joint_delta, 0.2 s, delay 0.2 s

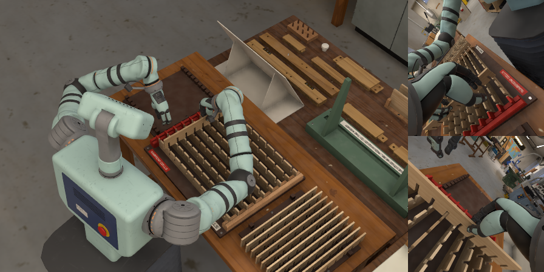R joints 69 15 -33 76 98 -97 6, 524 70 116, -4 4 -100, 18 98 4, 1, tips 12 33 105, 17 47 105, 4 47 105. L joints 50 57 -23 117 138 -107 -5, 388 162 152, 0 0 -100, 20 98 0, 20, tips 13 -23 105, 18 -55 105, 4 -56 105. Torso joints 249. Base. Camera -418 -753 1585, 46 41 -78, 66 -75 0

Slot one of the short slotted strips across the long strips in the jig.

R563424466362462586441499t501512496i500492497m500495498 L479489499501477505487500 B500500500
